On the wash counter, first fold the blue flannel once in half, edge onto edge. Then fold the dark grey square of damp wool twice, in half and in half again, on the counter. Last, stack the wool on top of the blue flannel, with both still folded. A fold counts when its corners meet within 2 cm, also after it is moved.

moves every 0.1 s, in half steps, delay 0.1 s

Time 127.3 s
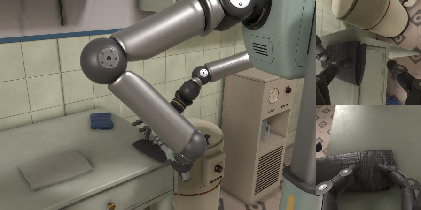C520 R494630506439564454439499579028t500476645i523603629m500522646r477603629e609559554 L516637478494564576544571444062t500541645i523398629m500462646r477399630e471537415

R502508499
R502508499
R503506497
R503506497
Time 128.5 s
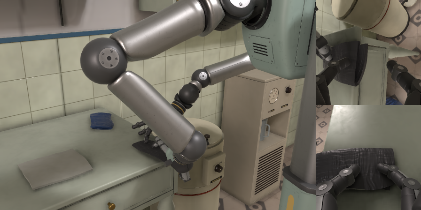C520 R494632506439564454439499579028t500477645i523603629m500522646r477603629e609560553 L516637478494564576544571444062t500541645i523398629m500462646r477399630e471537415

hold
hold
hold
Rt500499500
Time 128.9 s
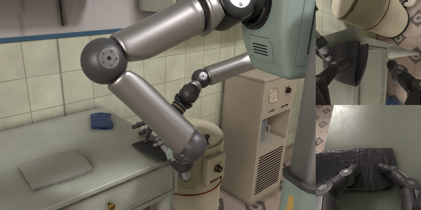C520 R494632506439564454439499579028t500477645i523603629m500522646r477603629e609560553 L516637478494564576544571444062t500541645i523398629m500462646r477399630e471537415

hold
R504500499 L494500511
L481502527
L475502535
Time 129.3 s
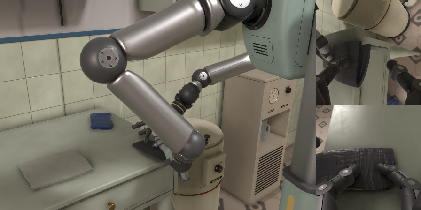C520 R494632506439564454439499579028t500477645i523603629m500522646r477603629e609560553 L514637479494564576544571444062t500541645i523398629m500461646r477399630e471537415

L473502536
L481502524
L494500508
hold
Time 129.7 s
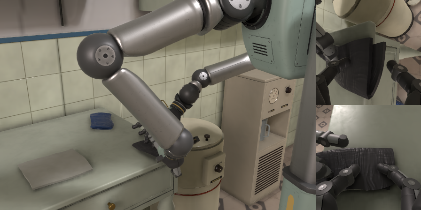C520 R494632506439564454439499579028t500476645i523603629m500522646r477603629e609560553 L509638486494564576544571444062t500541645i523398629m500462646r477399630e469535418

Rm500500501 L503498500m500499500
hold
hold
Rt500499501
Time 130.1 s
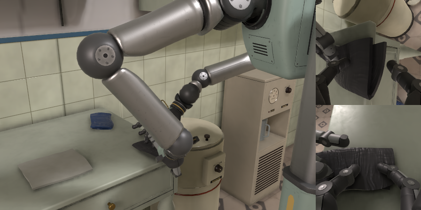C520 R494632506438564454439499579028t500476645i523603629m500522647r477603629e609560553 L509638486494564577544571444062t500541645i523398629m500461646r477399630e469535418

L503498500
hold
Rm500500499
hold
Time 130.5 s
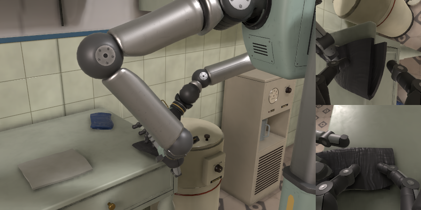C520 R495632506438564454439499579028t500477645i523603629m500522647r477603629e609560553 L510638486494564577544571444062t500541645i523398629m500461646r477399630e469535418

Lm500499501
hold
Lt500498500m500502500
L504500499500498500500t500495500m500505500
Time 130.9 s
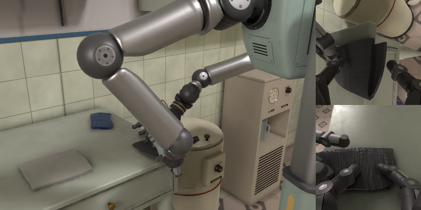C520 R495632506439564454439499579028t500477645i523603629m500522646r477603629e609560553 L510638486494564577544571444063t500541645i523398629m500460647r477399630e469535418

Rt500498500 L505498496
L508496493t500495500m500505500
L508496491t500495500m500505500
L508494491t500495500m500505499
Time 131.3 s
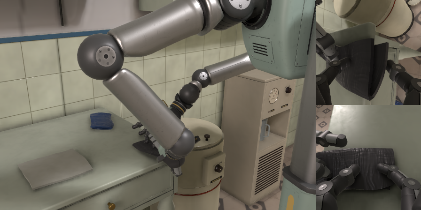C520 R495632506439564454439499579028t500476645i523603629m500522646r477603629e609560553 L510638485493564576544571445054t500536645i523398629m500464647r477399630e469536417

L508492491t500495500m500506499
Rt500499500 L508490493t500495500m500505500
L508488493t500495500m500505500
L506488495t500495500m500505500
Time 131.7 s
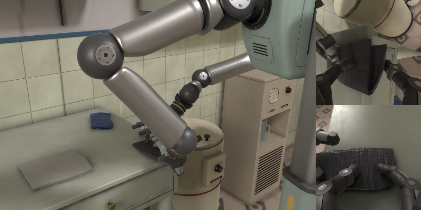C520 R495632506439564454439499579028t500476645i523603629m500522646r477603629e609560553 L511636484493564576544571445044t500531645i523398629m500469647r477399630e469535417

L505488496t500495500m500505500
L504488499t500495500m500505500
Rm500500501 L503488500t500495500m500505500
L500490500t500495500m500505500
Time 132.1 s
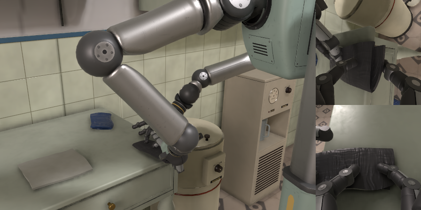C520 R495632506439564454439499579028t500476645i523603629m500522646r477603629e609560553 L512634483493564576544571445032t500525645i523398629m500475647r477399630e469533417

L500494500t500495500m500505500
L501496502t500495500m500505500
Lt500495500m500505500
Lt500495500m500505500
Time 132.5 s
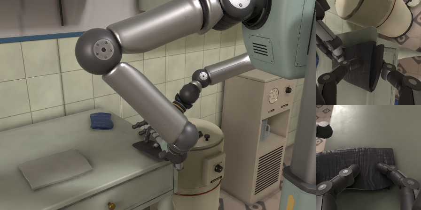C520 R495632506438564454439499579028t500476645i523603629m500522647r477603629e609560553 L512633484493564576544571445022t500521645i523398629m500480647r477399630e468533417

L502498499t500495500m500505500
Lt500495500m500505500
Lt500495500m500505500
Rt500500501m500500499 Lt500495500m500506500
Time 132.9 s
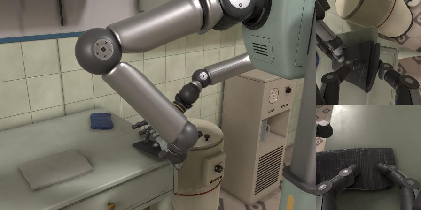C520 R495632506438564454439499579028t500476645i523603629m500522647r477603629e609560553 L511633484493564576544571445012t500515645i523398629m500485647r477399630e468533417

Lt500495500m500507500
Lt500494500m500508499
Lt500493499m500503498
Lt500495498m500509497r500499499
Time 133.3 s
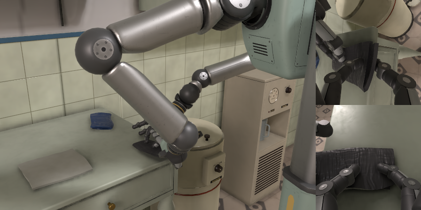C520 R495632506439564454439499579028t500477645i523603629m500522646r477603629e609560553 L511633484493564577544571445010t500513646i523398629m500485649r477399630e468533417

Rt500499500 Lt500490495i500503503m500519492r500501501
Lt500486493i500506505m500527488r500504503
Lt500484492i500506505m500529486r500507506
Li500506505r500507505
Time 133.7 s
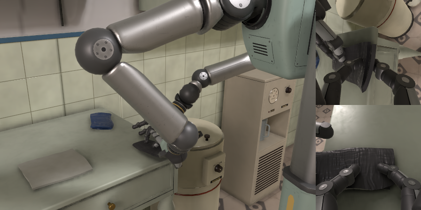C520 R495632506439564454439499579028t500476645i523603629m500522646r477603629e609560553 L511632484493564577544571445006t500510645i523402633m500486648r477402634e468533417

Li500506505r500506505
Rm500500501 Li500506505r500507505
L501494502493500495500i500506504r500507504
L495480507484500488500r500504503
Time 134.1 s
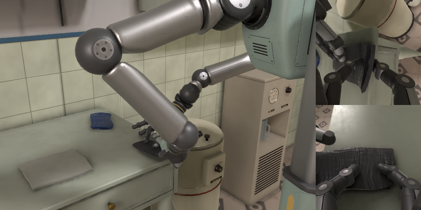C520 R495632506439564454439499579028t500476645i523603629m500522647r477603629e609560553 L511632484494565576545570444005t500510644i523409639m500486648r477411640e467531418

L491470513478502484500i500503502r500504502
L486468517476502481500i500504502r500504502
L484470519476500481500t500487494r500502501
L484472519477500483500i500503502r500503501
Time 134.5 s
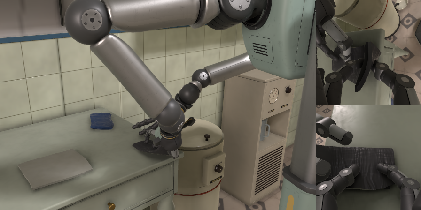C520 R495632506439564454439499579028t500476645i523603629m500522647r477603629e609560553 L509626487504577564553553433002t500509644i523414641m500489647r477416642e462513425

Rt500500499 L483472523477500483500i500504502r500503502
Rm500500499 L481474524476500481500
L480476525477500480500i500502501r500503501
L480482525477500480500i500502501r500501500
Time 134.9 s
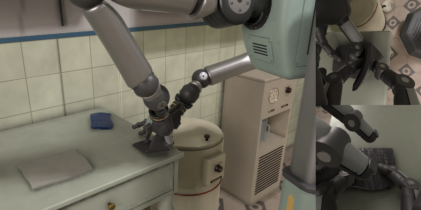C520 R495632506439564454439499579028t500476644i523603629m500522647r477603629e609560553 L505622491514585551558535426002t500509644i523418643m500489647r477418644e461499429

Rm500501500 L478488527476500481500i500502501
Rm500499500 L478490530477500483500r500502501
Rt500502500i500498502m500495499r500498502 L477494531477500483500
Rt500506499i500494505m500490497r500494505 L477498531477498483500i500502500
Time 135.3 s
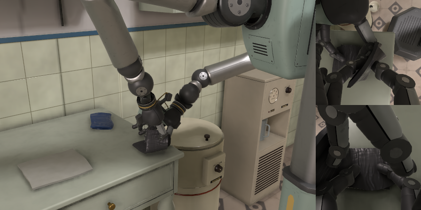C520 R494632507439564454439499580025t500478644i523603629m500520646r477603629e609560553 L501619497528590533561510421004t500511645i523419644m500489647r477420645e461494431

Rt500506499m500489497 L481500524483498486500
Ri500494505m500493498r500494505 L489498515i500502501
Rt500501500i500494505m500498501r500494505 L497498508
Ri500494505m500501501r500494505 L501498507503498500500
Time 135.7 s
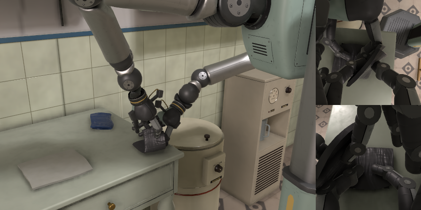C520 R494632507439564453439500579010t500484643i523596635m500512644r477597634e609560553 L498619499534591524561499421004t500512645i523421645m500489647r477421645e460498431

Ri500497502m500502502r500497502
Ri500502498r500501499
R500500494t500498501i500504497r500503497 L498502510
R500498497i500506495r500505496 L495506512504498499500
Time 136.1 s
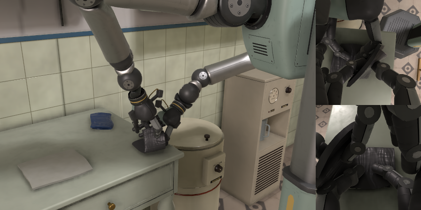C520 R494632507439564454439499579011t500485643i523592638m500513645r477594637e609560553 L498619499534591524561498421004t500512645i523424646m500490647r477421645e460498431

R504496505503500500500i500506495r500506495 L493510517500498497500
R509494513i500505496 L487514522496498495500
R520490520i500505496r500505496 L483514526493498492500
R531486526r500505496 L483516526491498492500
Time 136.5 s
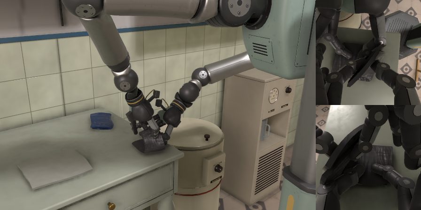C520 R496632511439565454439498579011t500484644i523598633m500513646r477596635e610559555 L495622502537590522562493422004t500511645i523423646m500489648r477421645e460507430

R539484533t500497501i500504496m500504501r500507494 L487516525492498494500
R547482536t500492501i500503497m500507501r500504496 L490512522495500494500
R556480537t500489501i500503497m500508501e551486538 L490510519495500494500
R561476540r500501499e555482539 L490510519492500494500t500490496m500518491r500501500
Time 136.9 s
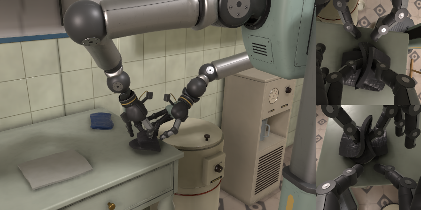C520 R506628519439565455439498579023t500479645i523599632m500519647r477601630e621558563 L491625507542589517562485423003t500510644i523422646m500490647r477421645e461522430

R565472544t500497500m500503500e561482537 L489508518493500495500t500494498m500513495
R570468548e568480536 L492508515495500497500r500501500
R576462554e572474538 L494508511496500498500
R576460554i500504496e573470535 L495506510496500498500
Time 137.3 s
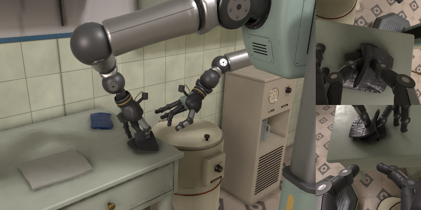C520 R520622529438565455440498580029t500475645i523599632m500522647r477603629e637553571 L489627511545588513561480423004t500511645i523422646m500489648r477423645e462533434

R574456555t500501500e573466529 L497502505t500492497m500516493
R571454555e569464525 Lt500490496m500519491
R557464541e553470518 L500500500t500489495m500521490
R527484516 Lt500487494m500523488
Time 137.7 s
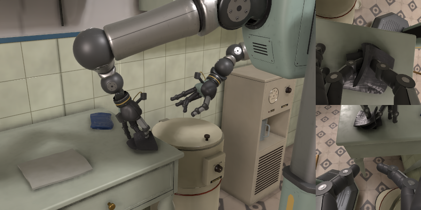C520 R534613540438565455440498580028t500476645i523600632m500522647r477603629e649547576 L488627511546588511561478424004t500510645i523422646m500489648r477423645e462535435

R505496503 Lt500486493m500525487
Lt500485493
Lm500525487
hold
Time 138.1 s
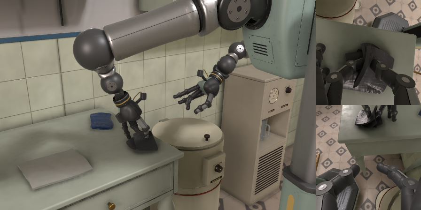C520 R535612541439565455439498579028t500476645i523600632m500522647r477603629e652546577 L488627512546588511561478424003t500510644i523422646m500489648r477423645e462535435

hold
R504498499
hold
hold
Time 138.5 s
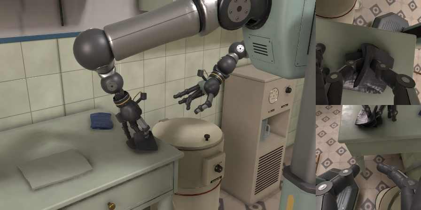C520 R536612541439565455439498579028t500476645i523600632m500522647r477603629e653546577 L488627512545588511561479424003t500510644i523422646m500489648r477423645e462535435

L496500498500504500500
R503500500 L492500497500510500500
L490500498500514500500
L489498496500512500500
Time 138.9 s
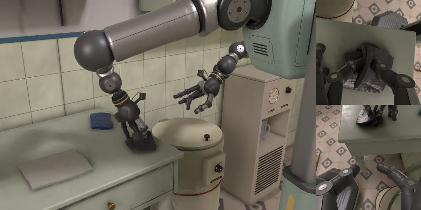C520 R536613541439565455439498579028t500476645i523600632m500522647r477603629e653546577 L486627511546588508556478420003t500510644i523422646m500490647r477423645e462537437

L489498496501512502500e496496514
L490500495501512502500e496496514
L493498495500508500500e499502511
hold
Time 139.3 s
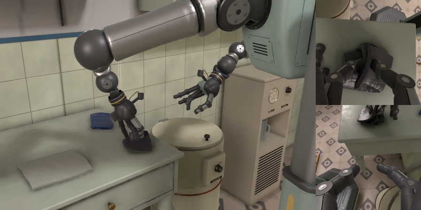C520 R536613541439565455439498579028t500476645i523600632m500522647r477603629e653546577 L484627511547588505550478416003t500510644i523422646m500490647r477423645e462536439

hold
hold
hold
L501502502503502503500t500489495i500498498m500520490r500497499
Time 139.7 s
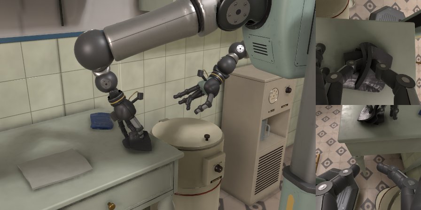C520 R536613541439565455439498579028t500476645i523600632m500522647r477603629e653546577 L484626511547588505550478416002t500510644i523422646m500490647r477423645e462536440

L498502504502502506500t500505499i500488493m500502496r500488494e498498507
L497502505502502506500t500523501i500481488m500480500r500482489e497492505
L495502510505500509500t500529501i500482489m500473500r500480487e497492503
L496502511506500510500t500529500i500488492m500471500r500485489e498498501
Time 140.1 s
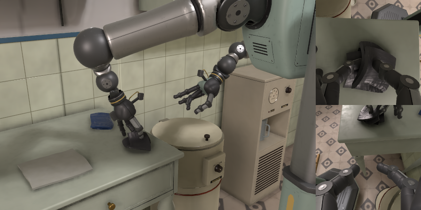C520 R536613541439565455439498579028t500476645i523600632m500522647r477603629e653546577 L483627512544590506549481415021t500520645i523409638m500481647r477410638e461535440

L496500514505502512500t500516499i500492494m500485499r500491493e500502506
L495500515505502515500t500506499i500494495m500495499
L494502518507502515500t500501500i500496497
L493502519507500515500
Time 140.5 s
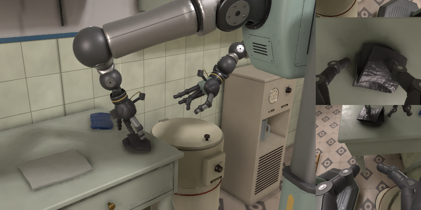C520 R536613541439565455439498579028t500476645i523600632m500522647r477603629e653546577 L481628516535593509550489414061t500540645i523398630m500461646r477398629e461534441

L491496521507500515500
L492484518507500515500t500499500
L493472514505500515500
L500454506506500516500
